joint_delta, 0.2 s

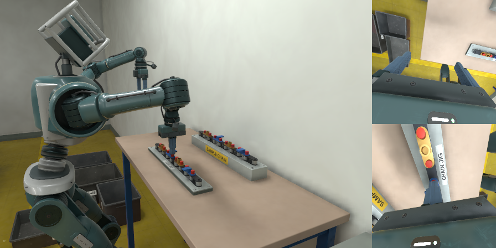R joints 104 32 -111 109 -83 73 -16, 414 -103 915, 1 1 -100, -100 -1 -1, 0. L joints 128 64 -104 96 108 -108 32, 419 365 1131, 0 0 -100, 0 -100 0, 110. Torso joints 374. Base. Camera 3 -1125 1316, 41 88 -25, 91 -42 0

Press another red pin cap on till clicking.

R485495491492491490498501 L498496499494500500498500 T499 B500500500
